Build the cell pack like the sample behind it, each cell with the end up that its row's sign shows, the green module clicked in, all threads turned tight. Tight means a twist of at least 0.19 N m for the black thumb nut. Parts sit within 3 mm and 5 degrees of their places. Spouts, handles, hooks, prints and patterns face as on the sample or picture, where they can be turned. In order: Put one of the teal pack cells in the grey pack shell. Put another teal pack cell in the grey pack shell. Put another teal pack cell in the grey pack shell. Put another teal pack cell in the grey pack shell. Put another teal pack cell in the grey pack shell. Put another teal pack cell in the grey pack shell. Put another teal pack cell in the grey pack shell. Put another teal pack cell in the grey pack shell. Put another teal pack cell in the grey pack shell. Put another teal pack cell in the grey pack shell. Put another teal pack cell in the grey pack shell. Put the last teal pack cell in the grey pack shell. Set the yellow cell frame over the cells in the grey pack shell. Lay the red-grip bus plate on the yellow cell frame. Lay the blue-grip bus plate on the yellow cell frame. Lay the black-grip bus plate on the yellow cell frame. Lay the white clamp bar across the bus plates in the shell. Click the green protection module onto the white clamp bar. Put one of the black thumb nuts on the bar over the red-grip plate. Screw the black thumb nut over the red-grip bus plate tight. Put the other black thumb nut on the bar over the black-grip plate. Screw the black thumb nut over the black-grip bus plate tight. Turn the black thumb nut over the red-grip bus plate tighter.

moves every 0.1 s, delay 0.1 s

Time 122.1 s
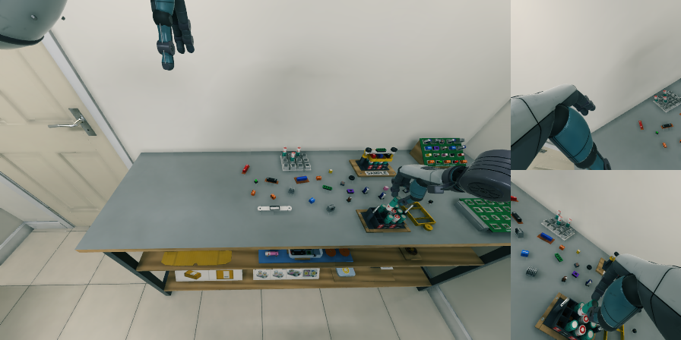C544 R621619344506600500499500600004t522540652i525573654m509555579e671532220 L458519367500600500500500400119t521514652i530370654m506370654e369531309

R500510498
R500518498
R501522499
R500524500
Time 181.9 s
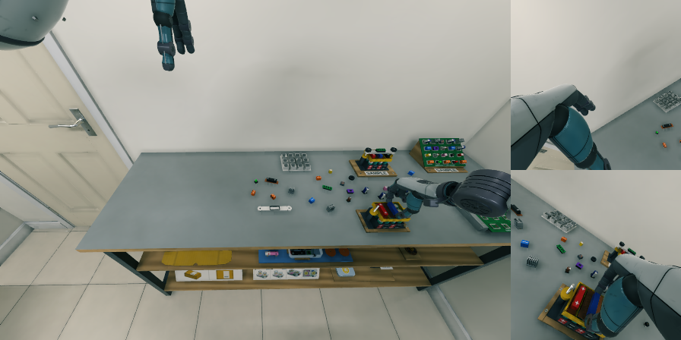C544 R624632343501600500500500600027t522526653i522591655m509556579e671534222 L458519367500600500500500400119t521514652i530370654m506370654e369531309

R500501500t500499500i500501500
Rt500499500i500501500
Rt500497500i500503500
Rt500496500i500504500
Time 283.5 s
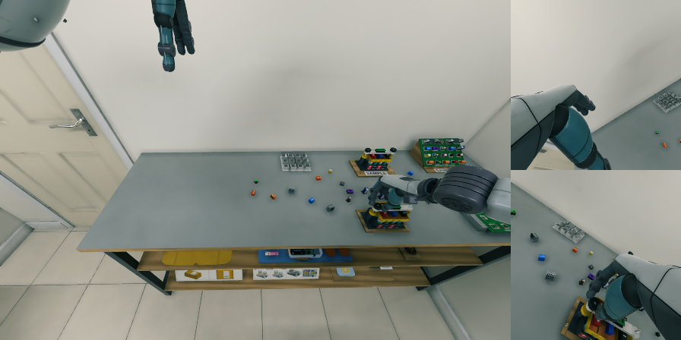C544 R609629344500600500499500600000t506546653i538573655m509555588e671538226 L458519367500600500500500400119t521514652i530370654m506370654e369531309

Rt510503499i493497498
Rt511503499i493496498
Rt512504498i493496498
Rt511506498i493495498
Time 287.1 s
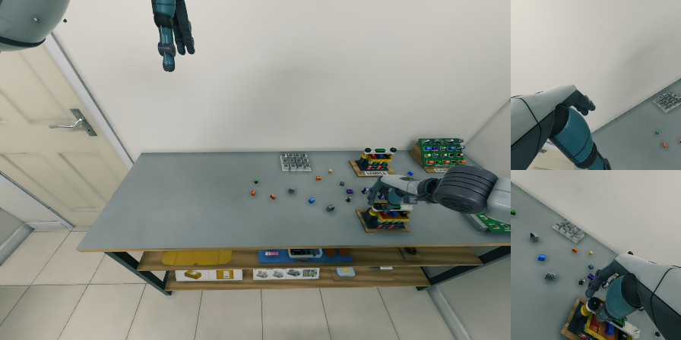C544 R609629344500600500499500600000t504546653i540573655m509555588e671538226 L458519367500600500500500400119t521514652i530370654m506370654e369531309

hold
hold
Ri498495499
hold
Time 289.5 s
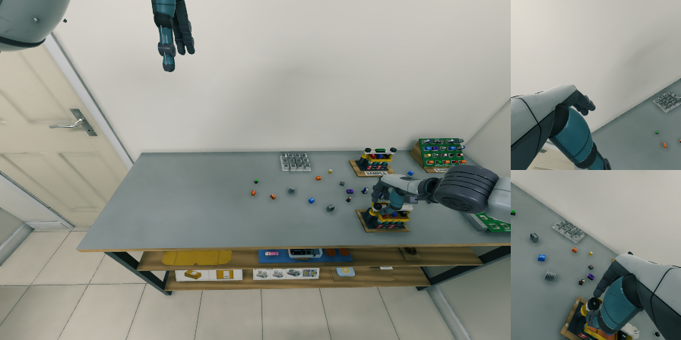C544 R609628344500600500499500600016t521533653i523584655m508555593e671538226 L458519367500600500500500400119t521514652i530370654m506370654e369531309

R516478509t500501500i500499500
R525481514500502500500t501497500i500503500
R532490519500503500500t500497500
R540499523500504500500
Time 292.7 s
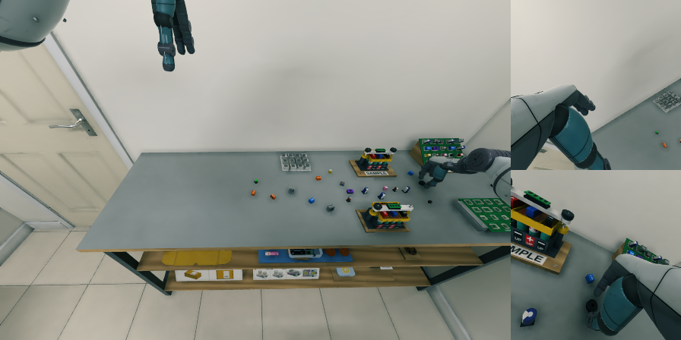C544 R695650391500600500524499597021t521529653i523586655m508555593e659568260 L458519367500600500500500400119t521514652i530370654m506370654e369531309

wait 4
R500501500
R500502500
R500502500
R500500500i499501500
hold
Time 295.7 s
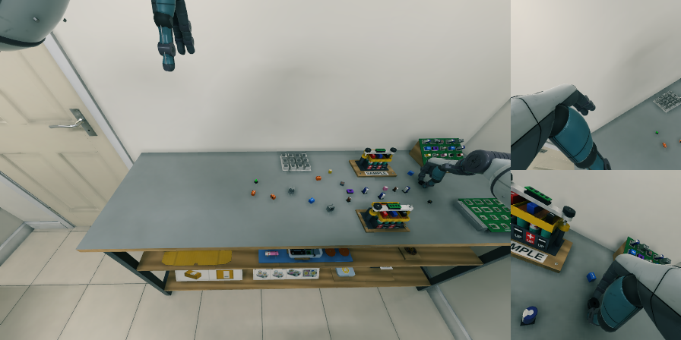C544 R695652391500600501524499597009t521537653i523579655m509555583e659569260 L458519367500600500500500400119t521514652i530370654m506370654e369531309

R500486499
R497479498
R494476495500499500500m500501499
R490477492
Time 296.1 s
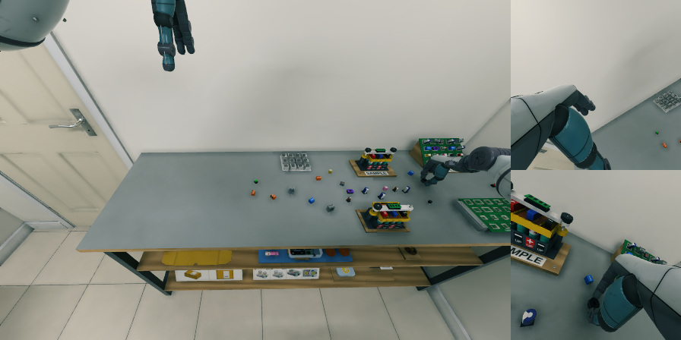C544 R695647391501600501524499597009t521537653i523579655m509555579e660567258 L458519367500600500500500400119t521514652i530370654m506370654e369531309

R487480488500498500500
R482483485500497501500
R477484481500497501500
R470484474500496501500
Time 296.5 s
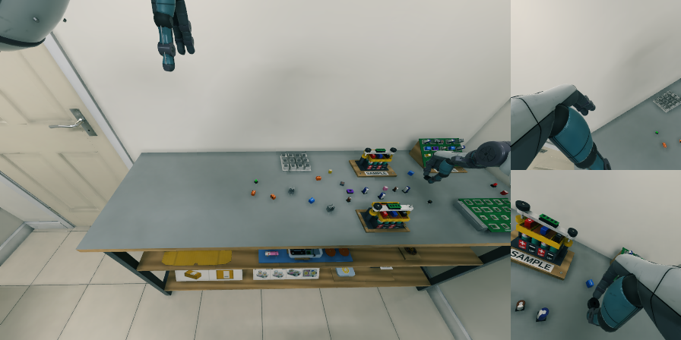C544 R689638386501600501521499598010t521537653i523579655m509555579e664561251 L458519367500600500500500400119t521514652i530370654m506370654e369531309

R464485468500495501500
R461485465499495501500
R459486465499495501500
R459487465500494501500
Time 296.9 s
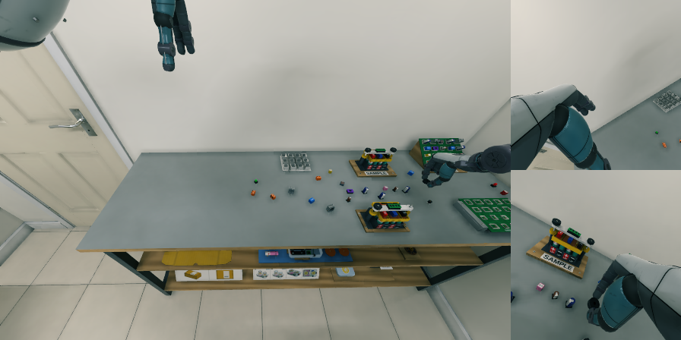C544 R675632374501600501515499599010t521537653i523579655m509555579e669550237 L458519367500600500500500400119t521514652i530370654m506370654e369531309

R459488465500494501500
R459487464499495501500
R459487465499495501500
R460487466499495501500
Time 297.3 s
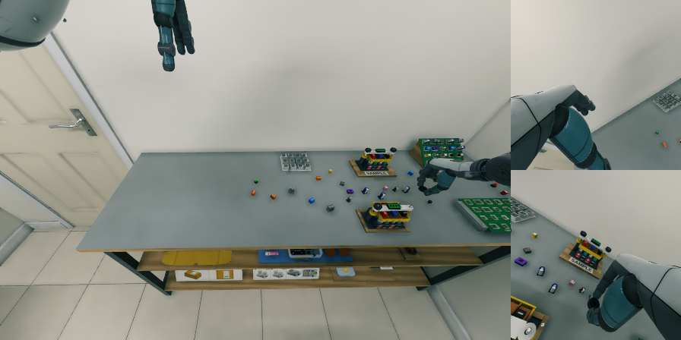C544 R658626360501600501508499600010t521537653i523579655m509555579e671537225 L458519367500600500500500400119t521514652i530370654m506370654e369531309

R464489469499495502500
R470492474499496502500e499484485
R478497481500497501500
R486502489500498501500
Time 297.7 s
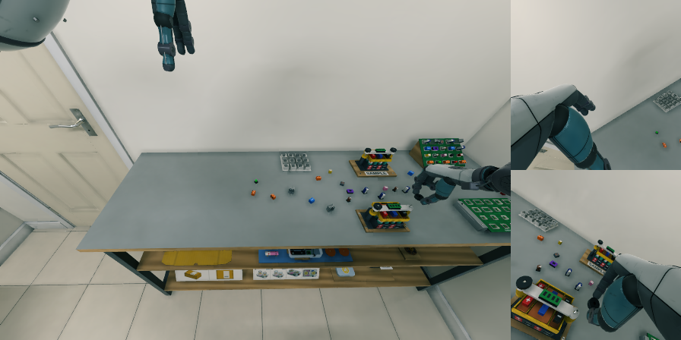C544 R643622347501600501501499600010t521537653i523579655m509555579e671526218 L458519367500600500500500400119t521514652i530370654m506370654e369531309

R493505494
R497504498499499501500
R499502499
hold
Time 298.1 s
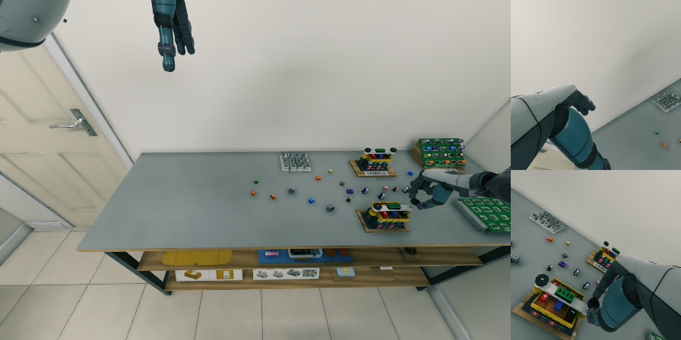C544 R639623344500600501499499600010t521537653i523579655m509555579e671525216 L458519367500600500500500400119t521514652i530370654m506370654e369531309

hold
R500502500
R500504500
R500505500
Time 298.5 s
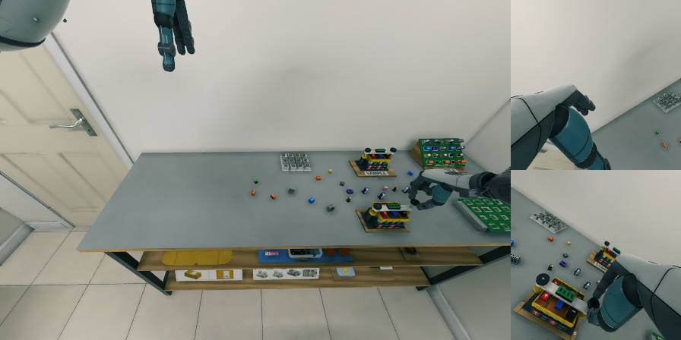C544 R639623344500600501499499600010t521537653i523579655m509555579e671525216 L458519367500600500500500400119t521514652i530370654m506370654e369531309

R500505500501500500500
hold
hold
hold
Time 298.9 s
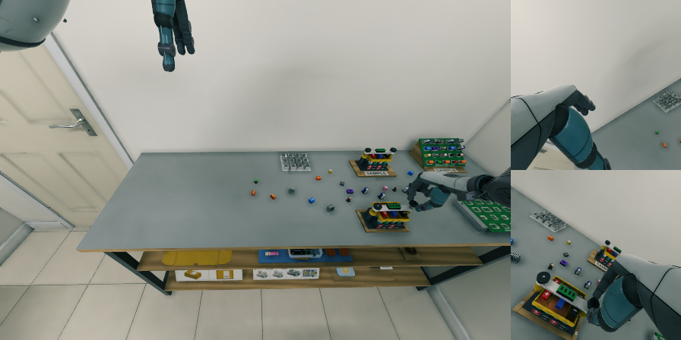C544 R639625344500600502499498600010t521537653i523579655m509555579e671526216 L458519367500600500500500400119t521514652i530370654m506370654e369531309

R500501500
R500502500
R500504500
R500504500
R500504500
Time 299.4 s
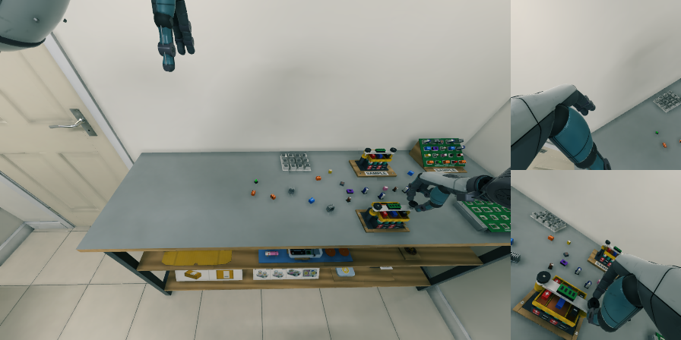C544 R639626344500600502499498600010t521537653i523579655m509555579e671526216 L458519367500600500500500400119t521514652i530370654m506370654e369531309

R500504500t500504499i500496499m500500501
R500504500t500503499i500497499m500500503
R500504500m500499504
Rm500499504
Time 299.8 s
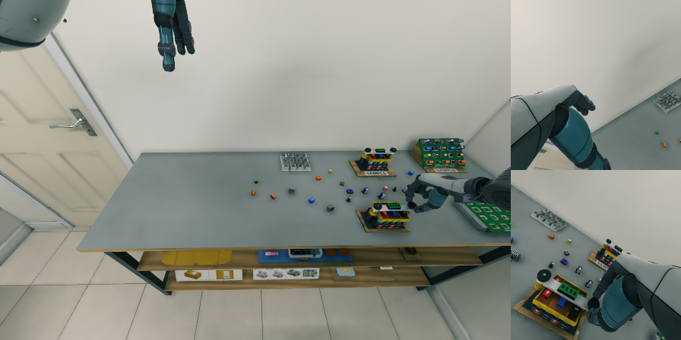C544 R639627344500600502499498600010t521537653i523579655m509555580e671527217 L458519367500600500500500400119t521514652i530370654m506370654e369531309

hold
Ri501495499
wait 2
Ri500497499m500500502
Rt500496500i500504500m500500503
Rt498495500i502505500m500500504
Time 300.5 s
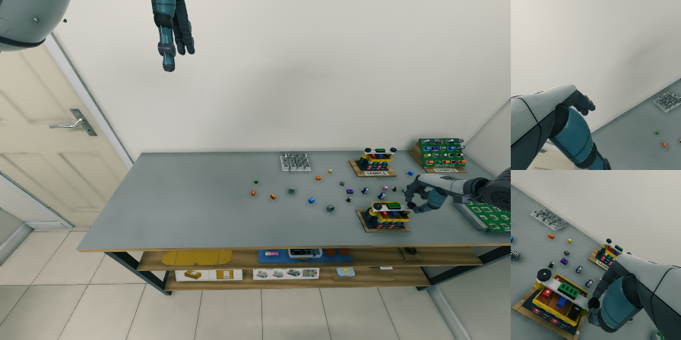C544 R639628344500600502499498600010t521537653i523580654m509554584e671527217 L458519367500600500500500400119t521514652i530370654m506370654e369531309

R500501500t492497500i508502500
Rt485503500i514497500m500500503
Rt483509500i516492500m500500503
Rt488510500i511491500
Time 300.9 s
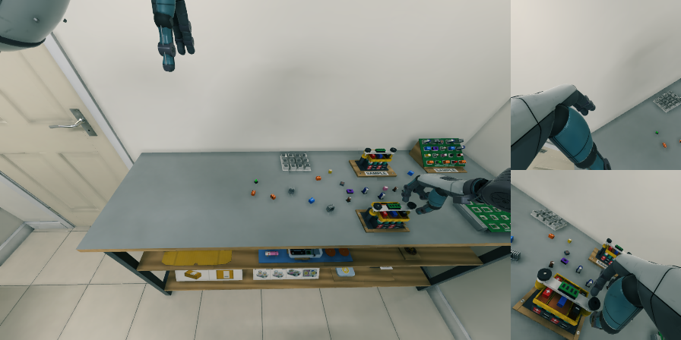C544 R639628344500600502499498600013t510535653i534582655m509554588e671527217 L458519367500600500500500400119t521514652i530370654m506370654e369531309

Rt497510500i503491500
Rt504510500i496491499m500501501
Rt508509499i494491498m500501501
Rt508504500i496495498
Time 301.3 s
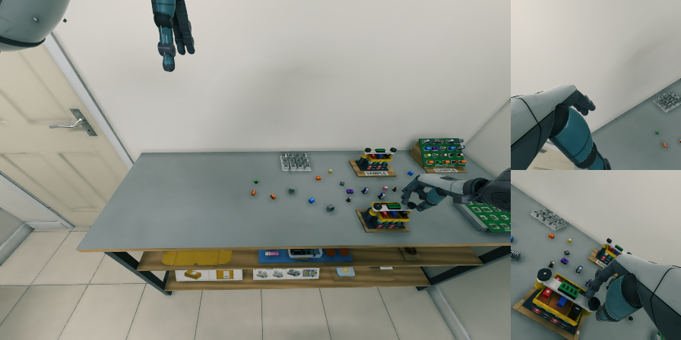C544 R639628344500600502499498600000t504547653i539571655m509555590e671527217 L458519367500600500500500400119t521514652i530370654m506370654e369531309

Ri496496499m500500501
Rt508502499i496497498
Rt509502499i494498498m500500501
Rt510502499i493498498
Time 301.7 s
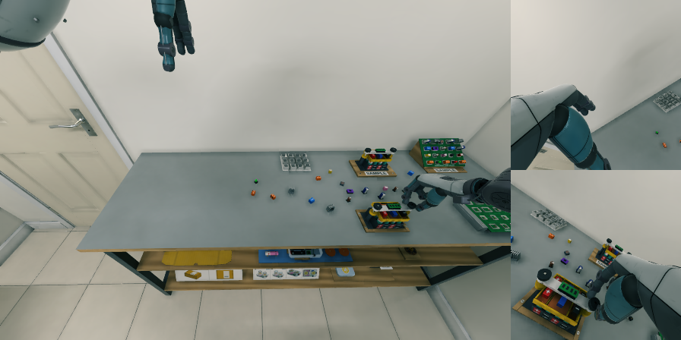C544 R639628344500600502499498600000t507545653i536573655m509555591e671527217 L458519367500600500500500400119t521514652i530370654m506370654e369531309

Rt511502499i492497498
Rt512504498i493496498
Rt511505498i494495498
Rt510506498
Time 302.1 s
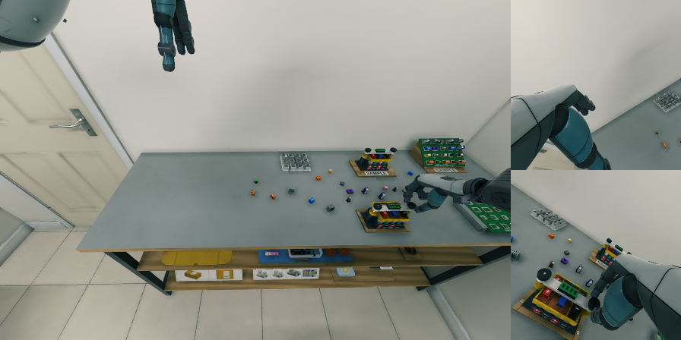C544 R639628344500600502499498600007t515539653i527579655m509555592e671527217 L458519367500600500500500400119t521514652i530370654m506370654e369531309

Rt504498500i497502500
Rt502495500i499505500m500500501
Rt500495500i500505500
Rt495497500i505503500
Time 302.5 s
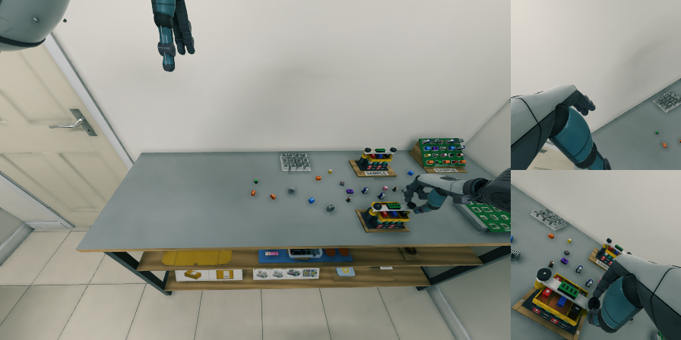C544 R639628344500600502499498600013t520535653i523582655m509555592e671527217 L458519367500600500500500400119t521514652i530370654m506370654e369531309

Rt488502500i512498500
Rt484507500i516493500
Rt485510500i514491500
Rt493510500i506491500
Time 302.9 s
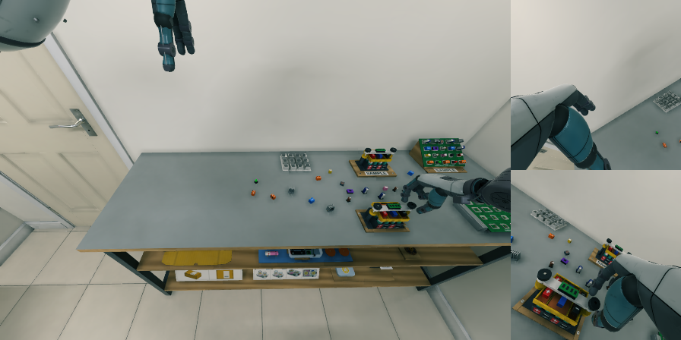C544 R639628344500600502499498600010t507537653i538580655m509555593e671527217 L458519367500600500500500400119t521514652i530370654m506370654e369531309

Rt502510500i499491499
Rt507510499i494490498
Rt509505499i495493498
Ri496496499
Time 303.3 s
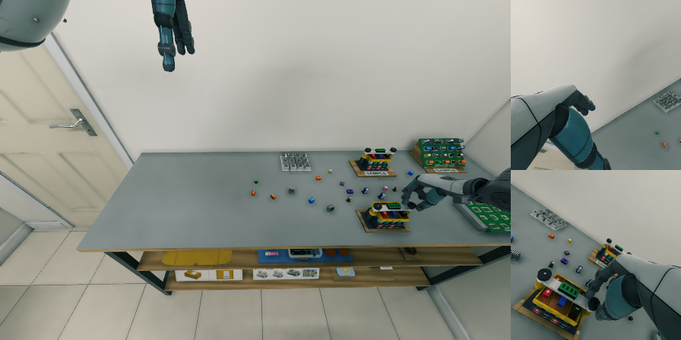C544 R639628344500600502499498600000t505547653i539571654m509555593e671527217 L458519367500600500500500400119t521514652i530370654m506370654e369531309

Rt508502499i496497498
Rt509502500i495497498
Rt510502499i494498498
Rt511503499i493497498
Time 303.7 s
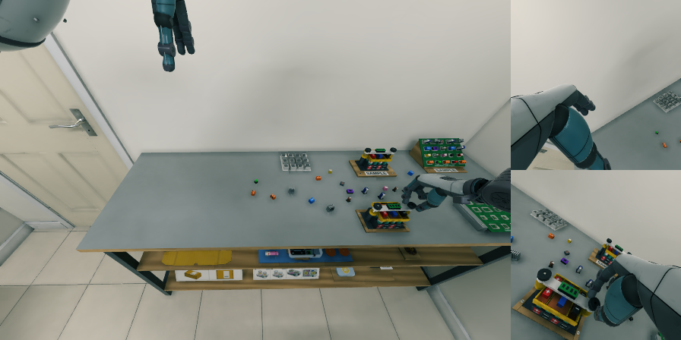C544 R639628344500600502499498600001t508543653i535574655m509555593e671527217 L458519367500600500500500400119t521514652i530370654m506370654e369531309

Rt512503498i493496498
Rt511505498i493495498
Rt510506498i494494498
Rt505498500i496502500
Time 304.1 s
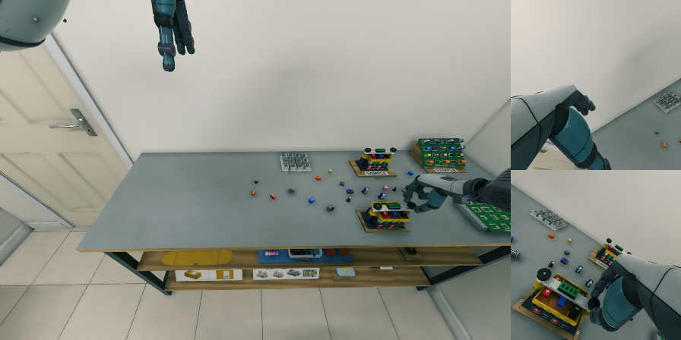C544 R639628344500600502499498600008t517539653i527578655m509555593e671527217 L458519367500600500500500400119t521514652i530370654m506370654e369531309

Rt502496500i498504500
Rt501495500i500505500
Rt497496500i502504500
Rt491500500i509500500
